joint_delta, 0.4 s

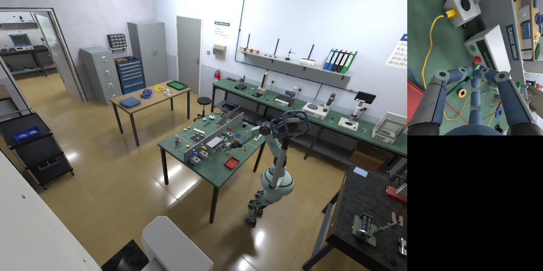R joints -17 25 117 46 -20 23, 591 125 167, 74 -1 -68, 37 -83 41, 4, tips 0 -14 146, 3 2 141, -11 7 145. Torso joints 308. Base. Camera -222 1513 1551, 50 -62 -61, -76 -65 5

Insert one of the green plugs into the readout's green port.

R502556461455506549496t500512494i498499499m512486490 B500500500
